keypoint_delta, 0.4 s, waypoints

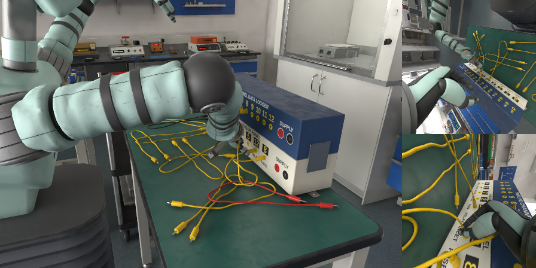R 133 402 814, 63 76 18, -22 -6 98, 0, tips 14 27 105, 14 41 105, 6 37 54. L -90 24 980, 42 79 44, -32 -32 89, 8, tips 12 -25 104, 13 -54 105, 6 -37 63. Base. Camera 458, 0 39 92, 100 1 0

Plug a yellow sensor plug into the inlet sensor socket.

R510503502502499500502499500t500515495i502491496m500500500 L504502501499498505502501497t500501500i500500500m500500499 B500500500
